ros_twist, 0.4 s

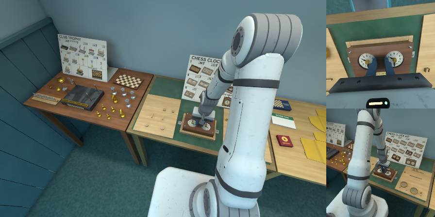R 467 49 58, 1 0 -100, 7 100 0, 22. Base. Camera -3 166 764, 60 13 -79, 21 -98 0

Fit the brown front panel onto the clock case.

twist: {linear: {x: 0.000, y: 0.000, z: -0.002}, angular: {x: 0.00, y: 0.00, z: 0.02}}
gripper: {position: 0.037}
cmd_vel: {linear: {x: 0.000, y: 0.000}, angular: {z: 0.000}}
